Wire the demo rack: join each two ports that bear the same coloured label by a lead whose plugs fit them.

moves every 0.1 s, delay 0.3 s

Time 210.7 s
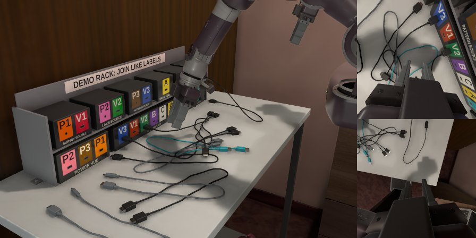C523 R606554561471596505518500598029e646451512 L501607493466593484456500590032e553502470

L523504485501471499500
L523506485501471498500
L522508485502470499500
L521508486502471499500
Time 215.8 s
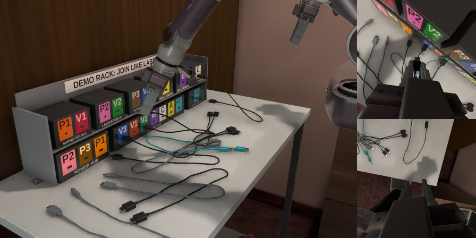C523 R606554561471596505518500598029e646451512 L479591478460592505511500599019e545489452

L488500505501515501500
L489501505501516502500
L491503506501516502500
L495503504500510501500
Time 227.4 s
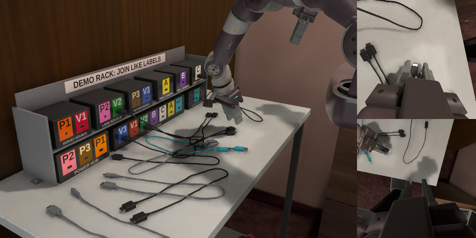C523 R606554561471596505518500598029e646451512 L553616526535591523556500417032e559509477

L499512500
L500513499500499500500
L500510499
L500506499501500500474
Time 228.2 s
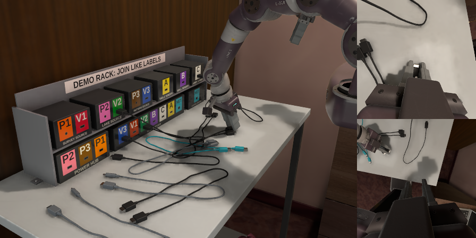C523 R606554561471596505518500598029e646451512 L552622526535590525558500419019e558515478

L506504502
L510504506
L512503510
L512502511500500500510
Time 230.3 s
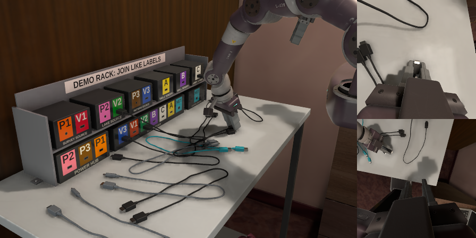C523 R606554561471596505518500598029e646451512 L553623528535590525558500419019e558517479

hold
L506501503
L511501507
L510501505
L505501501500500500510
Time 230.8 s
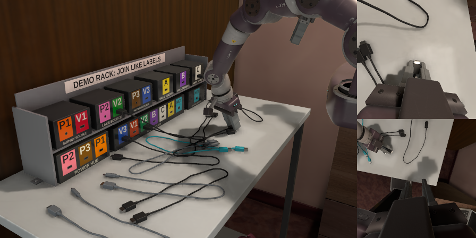C523 R606554561471596505518500598029e646451512 L553623528534591525558500419019e558517479

L503501499500500500507
L502501499
hold
hold
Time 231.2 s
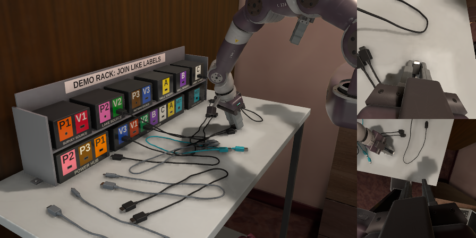C523 R606554561471596505518500598029e646451512 L556623531534591524558500419029e561516481

hold
hold
L499500498
L496501496
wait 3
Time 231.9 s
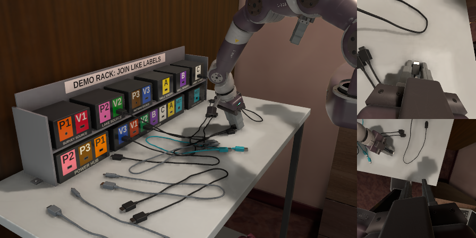C523 R606554561471596505518500598029e646451512 L556623530534591524558500419026e561516481

L499502498500500500474
hold
hold
hold
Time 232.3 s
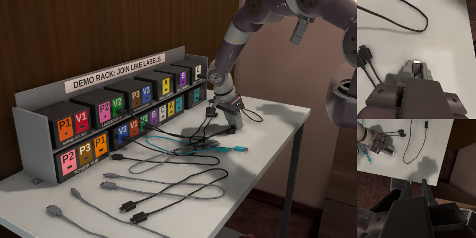C523 R606554561471596505518500598029e646451512 L555623530534591525558500419026e560517480

hold
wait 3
L500501498500500500513
L500500498
L500499497
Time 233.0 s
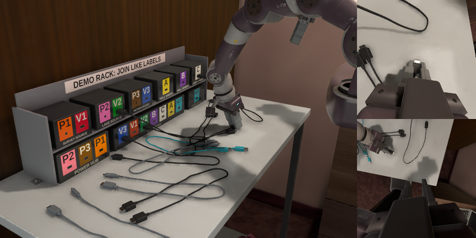C523 R606554561471596505518500598029e646451512 L555623530534591525558500419019e560517480

L500497498
L502491499
L504484501
L505482503
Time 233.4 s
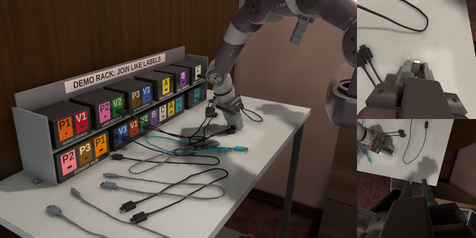C523 R606554561471596505518500598029e646451512 L555623530535591525558500419032e560517480

L505484503
L503490501
hold
hold
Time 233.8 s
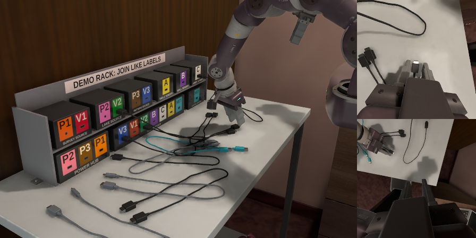C523 R606554561471596505518500598029e646451512 L556618530534591525558500419032e561512480

hold
L494505494500498500497
L489512490500496500500
Re501500500 L491514493501496500500e492509500
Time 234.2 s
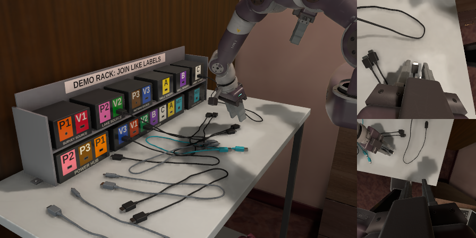C523 R606554561471596505518500598029e646451512 L557615531534591524558500419032e562510480

L497513497
L500510498
L501506499
L501503499
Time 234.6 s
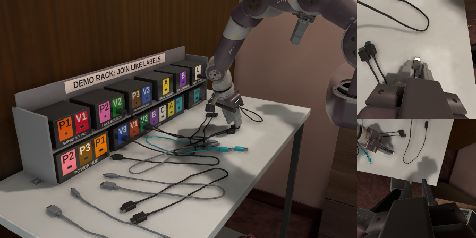C523 R606554561471596505518500598029e646451512 L553621529534590526562500421029e559513479

hold
L501501499500500500471
hold
L500501499
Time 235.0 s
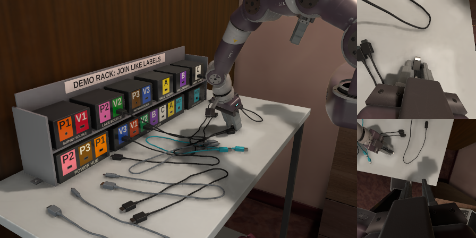C523 R606554561471596505518500598029e646451512 L553623529533590527562500422029e559515480

hold
hold
hold
hold
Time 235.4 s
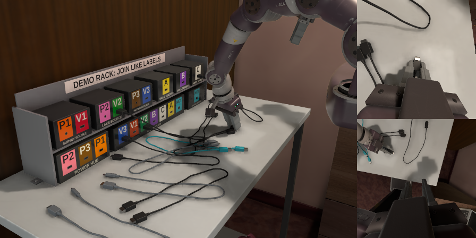C523 R606554561471596505518500598029e646452512 L553623529534590526562500421019e559516480

hold
L497499493
L493496486500499501500
L487492476498493502500
L482488467496485504500
L479487464494478505500
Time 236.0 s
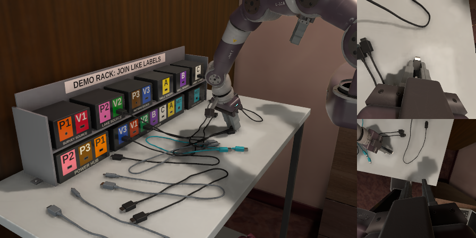C523 R606554561471596505518500598029e646452512 L552623527533590527562500422019e558515479

L478488464493473505500
L476488465492470505500
L474488467492469504500
L469488473493469502500
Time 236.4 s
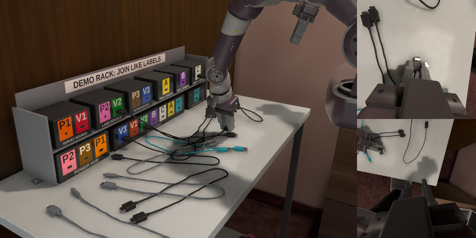C523 R606554561471596505518500598029e646452512 L545619515523593528577500436019e556506472

L462489483495469501500
L459492497497469500500
L459494511499469500500
L460497520501469501500
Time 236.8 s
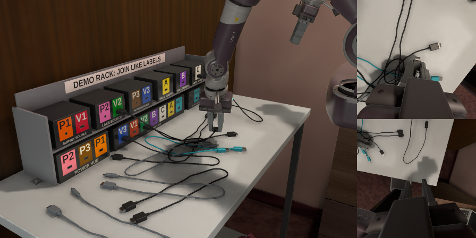C523 R606554561471596505518500598029e646452512 L532613501504597524599500483019e554496465

L463498524503468502500
L464500526505469503500
L466502524506470504500
L473503518506476504500
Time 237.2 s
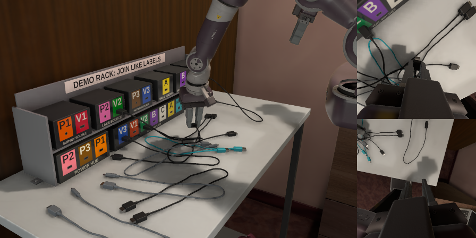C523 R606554561471596505518500598029e646452512 L515612505495597523597499525019e548498466

L480503513505482505500
L484503510504485504500
L485503509504486504500
L489504506503487503500
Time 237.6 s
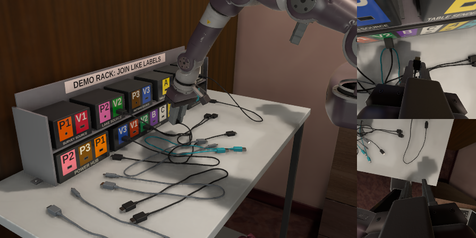C523 R606554561471596505518500598029e646451512 L501613514480595524578500563019e546505470

L492503503502489503500
L493502502502491503500
L495502502502492503500
L497500501
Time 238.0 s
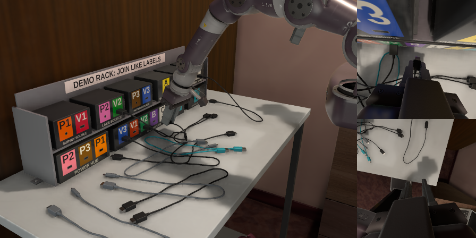C523 R606554561471596505518500598029e646451512 L494615518470592524562500578019e546510473

L499499500501498501500
hold
L500499499500500500500
L500499498
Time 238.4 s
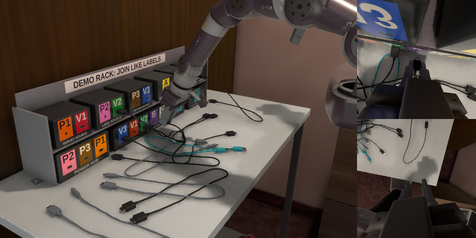C523 R606554561471596505518500598029e646452512 L492616520464591522553500585019e547513474

hold
hold
hold
hold
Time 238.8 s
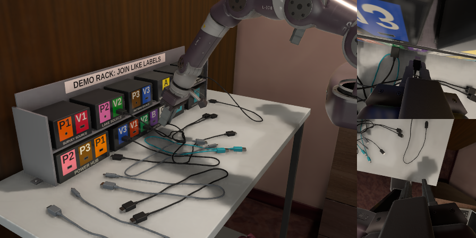C523 R606554561471596505518500598029e646452512 L491616520464591522553500585019e547513474

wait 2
L496498500
L492498500
L492500500
L493500502
L495501502
L495501503
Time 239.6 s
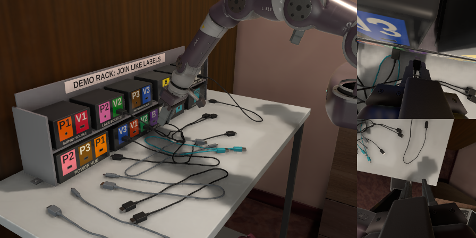C523 R606554561471596505518500598029e646452512 L490616520464591522553500585019e546514474

L494500503
L493500504
L489500506501500501500
L487499507502500502500
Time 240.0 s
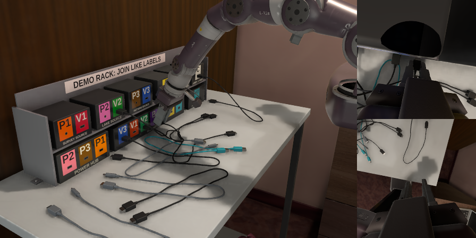C523 R606554561471596505518500598029e646451512 L487616521464591522553500585019e545517474

L489499506
L492498505
L497499502501500501500
L502499498
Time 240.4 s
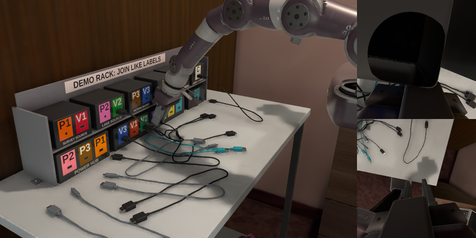C523 R607554561471596505518500598029e646452512 L485616522465591522553500585020e545520474

L503499497
L503499498500500500500
hold
hold
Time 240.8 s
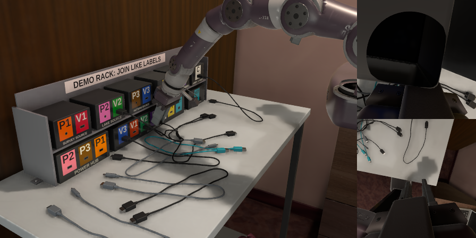C523 R606554561472596505518500598029e646452512 L485616522464591522553500585019e545519474

L501499499
L499499500500500499513
hold
hold
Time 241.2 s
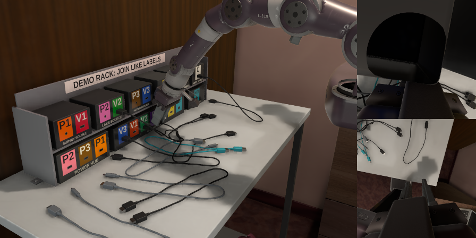C523 R606554561471596505518500598029e646451512 L485616522464590522553500585019e545518474

hold
L501497500
L507490496
L515481490500500501500
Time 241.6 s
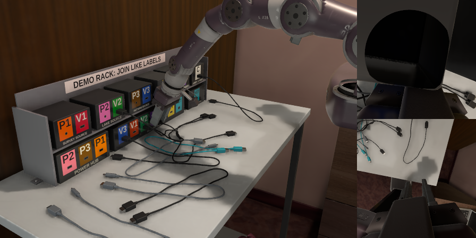C523 R606554561471596505518500598029e646452512 L485616522465591522553500585032e545519474

L526473481500498501500
L532467475500497501500
L522456478500496501500
L507449481501495501500
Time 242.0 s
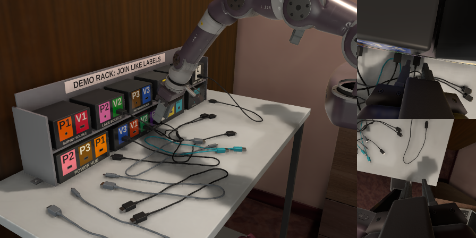C523 R606554561472596505518500598029e646452512 L489611519464590522552500585032e546512473

L491454475501494501500
L478463466500494501500
L470477458500494501500
L466490453500494501500
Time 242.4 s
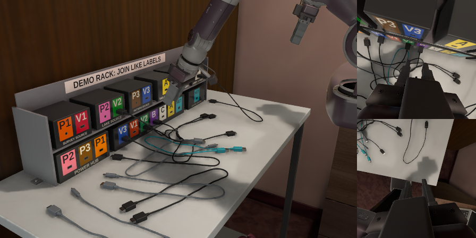C523 R606554561471596505518500598029e646452512 L496591510460589522547500588032e554491467

L465497451500494502500
L465501451501494502500
L467511454501495502500
L470523459500495502500
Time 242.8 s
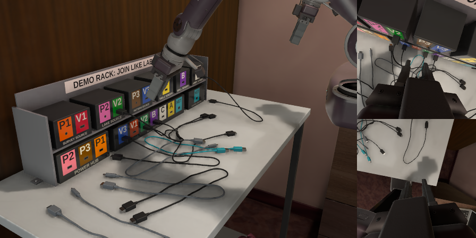C523 R606554561471596505518500598029e646452512 L483583492457588518539500592032e550483456

L478538469500494502500
L486548479500494503500
L492547488500494503500
L497541493501494502500
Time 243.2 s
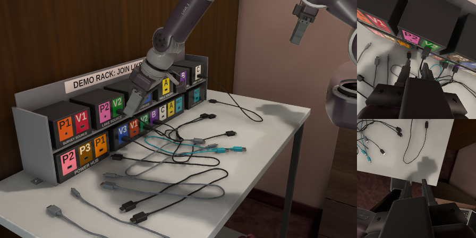C523 R606554561471596505518500598029e646452512 L469591473453587516531500595032e541488447

L500530496501495502500
L500519497500497502500
L501510499
L501504500500499501500
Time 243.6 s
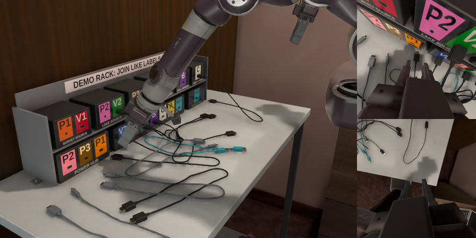C523 R606554561471596505518500598029e646452512 L466611468450586512523499597032e539508445

hold
hold
hold
L487506505
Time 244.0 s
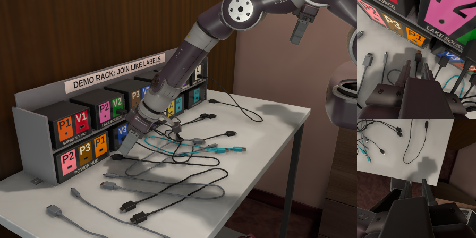C523 R606554561471596505518500598029e646452512 L466615468448585511521500598032e541516445

L476513509
L483516506
L494513502
L500509500
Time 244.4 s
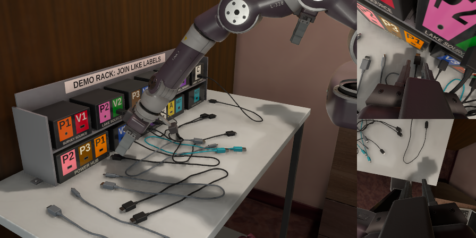C523 R606554561471596505518500598029e646452512 L462617470448585511521500598032e539517445

L501505499500499500500
L502503499
hold
hold
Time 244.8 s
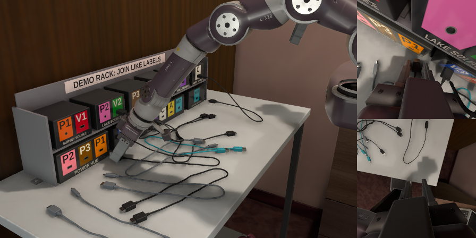C523 R606554561471596505518500598029e646452512 L459623471448585511521500598032e535524447

hold
L501503500500500500468
hold
hold
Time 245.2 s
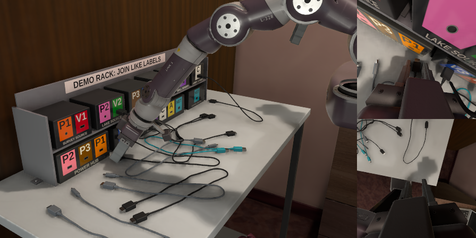C523 R606554561471596505518500598029e646452512 L459623471448585511520500598032e535524447

L501503499
hold
hold
hold
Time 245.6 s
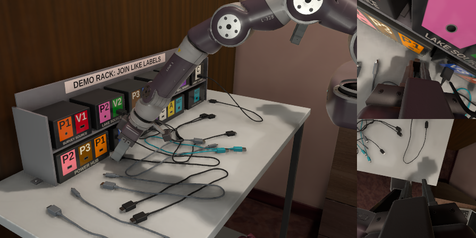C523 R606554561471596505518500598029e646452512 L459623471448584511520500598019e535525447

hold
L501502499500500499510
L501502499500500499507
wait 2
L503502499
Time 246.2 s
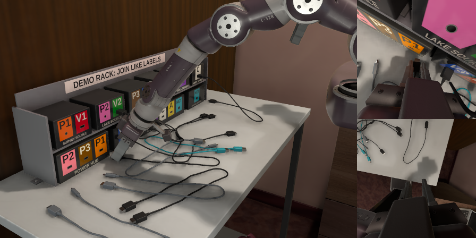C523 R606554561471596505518500598029e646452512 L459623471448585511520500598019e535525447

L505502499
hold
L504503498
hold
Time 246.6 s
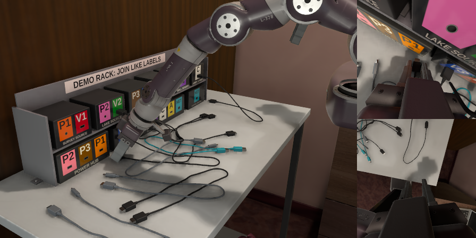C523 R606554561471596505518500598029e646452512 L459623471448585511520500598026e535524447

hold
hold
L504503499500500499474
hold
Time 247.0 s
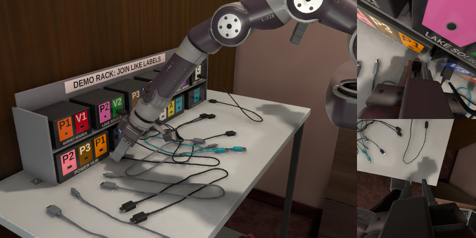C523 R606554561471596505518500598029e646452512 L459623471447584511520500598026e536525447

hold
hold
hold
hold
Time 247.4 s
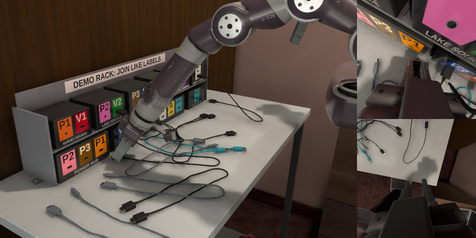C523 R606554561471596505518500598029e646452512 L460623471447584511521500598019e536525447

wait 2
L509499495
L517495489
L530485482500501500500
L543476475500503500500
L549473475500504499500
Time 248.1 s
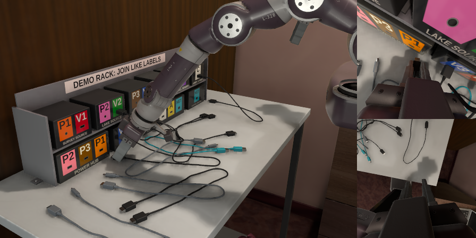C523 R606554561472596505518500598029e646452512 L461623470448585511521500598019e537524446

L549472483500506499500
L544470503499506499500
L537468523499506499500
L529468538500507499500
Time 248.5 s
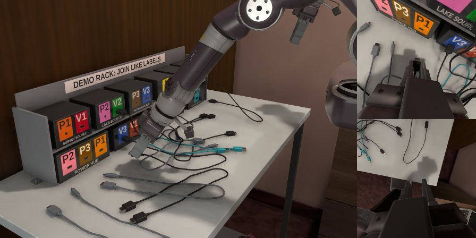C523 R606554561472596505518500598029e646451512 L477614461448584513524500597019e551513438

L522469546500507499500
Re500500499 L515472551500507499500e501474524
Re500501500 L509476555501507499500e494478529
Re500501500 L500483557501507499500e488487532
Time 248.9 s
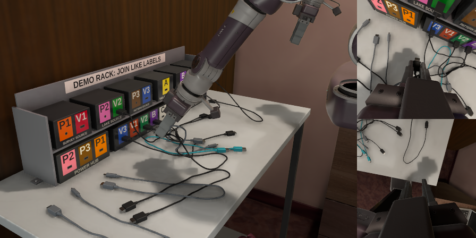C523 R606554561472596505518500598029e646452512 L493600469449584518534500594019e564500439

Re500501500 L492489556501507500500e483495534
L485498549500507500500
L480504539501506500500
L482506525501505501500
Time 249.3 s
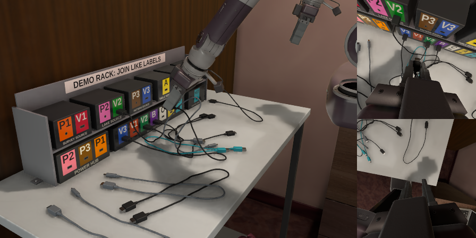C523 R606554561471596505518500598029e646452512 L496590493452585522543500590019e563491451

L486505513501504501500
L492502505501503500500
L497500501
L499500500
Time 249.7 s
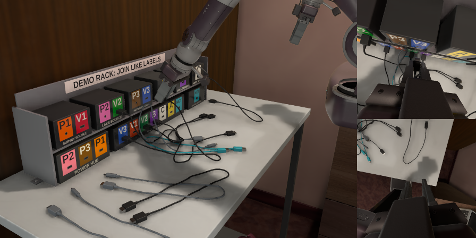C523 R606554561471596505518500598029e646452512 L489591510455585526550500586019e554494462

hold
hold
hold
hold
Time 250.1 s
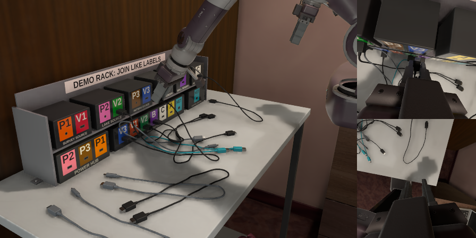C523 R606554561471596505518500598029e646452512 L486592512455585528553500585019e551495464

hold
hold
hold
hold
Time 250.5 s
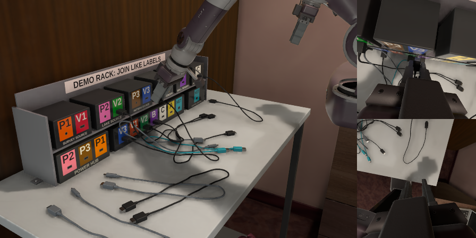C523 R606554561471596505518500598029e646452512 L486592512455585528553500585019e551495464

hold
L496498499
L491497500500500501500
L491498501
L493499502
L496501502
